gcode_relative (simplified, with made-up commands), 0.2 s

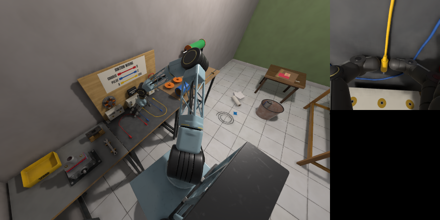R 735 -136 3, 22 6 -97, -22 97 1, 15, tips 0 -21 156, 30 126 156, 0 17 159, -30 121 160. Base. Camera 0 154 830, 52 -41 -75, -62 -78 0

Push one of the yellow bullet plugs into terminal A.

G91 G1 X0.0 Y0.0 Z0.0 A0.0 B0.0 C0.0 S10.1
M100 (thumb) 0.0 1.3 -0.1
M100 (middle) 0.0 -1.8 0.0
